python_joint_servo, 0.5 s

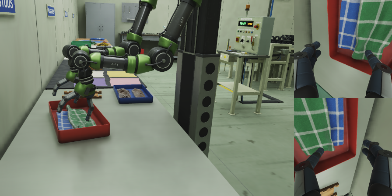R joints -10 16 81 2 -109 11, 599 -137 922, 46 0 -89, 89 0 46, 99, tips 0 -58 146, 12 58 148, -12 57 147. L joints -11 17 78 3 -109 12, 601 124 920, 44 0 -90, -90 0 -44, 113, tips 0 66 146, 12 -64 147, -12 -65 147. Torso joints 762. Base. Camera 778 1209 1316, -42 -86 -29, -90 43 4
right.servo_j([-0.177, 0.277, 1.407, 0.038, -1.897, 0.187])
right.gripper.move(0.099)
right.move_thumb(0.000, -0.058, 0.146)
right.move_index(0.012, 0.058, 0.148)
right.move_middle(-0.012, 0.057, 0.147)
left.servo_j([-0.197, 0.300, 1.370, 0.048, -1.900, 0.208])
left.gripper.move(0.113)
left.move_thumb(0.000, 0.066, 0.146)
left.move_index(0.012, -0.064, 0.147)
left.move_middle(-0.012, -0.065, 0.147)
torso.move(0.762)
base.move(0.000, 0.000, 0.000)

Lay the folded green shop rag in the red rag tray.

right.servo_j([-0.188, 0.162, 1.630, 0.018, -1.886, 0.194])
right.gripper.move(0.126)
right.move_thumb(0.000, -0.075, 0.145)
right.move_index(0.012, 0.073, 0.147)
right.move_middle(-0.012, 0.074, 0.146)
left.servo_j([-0.215, 0.170, 1.619, 0.022, -1.887, 0.221])
left.gripper.move(0.126)
left.move_thumb(0.000, 0.075, 0.145)
left.move_index(0.012, -0.074, 0.146)
left.move_middle(-0.012, -0.074, 0.146)
